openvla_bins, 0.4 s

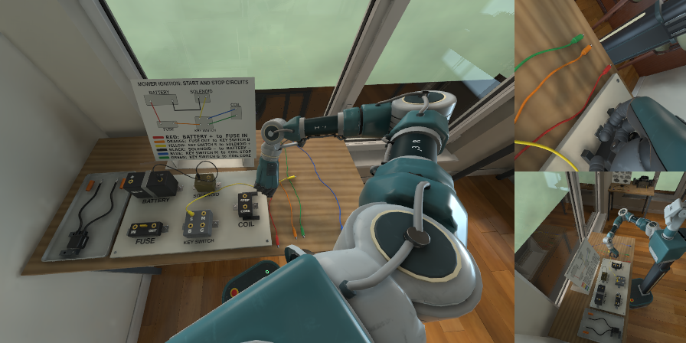R 22 54 642, -31 41 86, 15 91 -38, 10, tips 18 29 106, 18 64 108, 6 43 74, -10 40 66, -22 39 59. Base. Head -29 57. Camera 645, 0 -54 -84

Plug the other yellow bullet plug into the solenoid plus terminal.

172 111 154 147 181 55 25 128 128 128 128 128 128 128 128 128 128 128 128 128 128 128 128 128 128 128 128
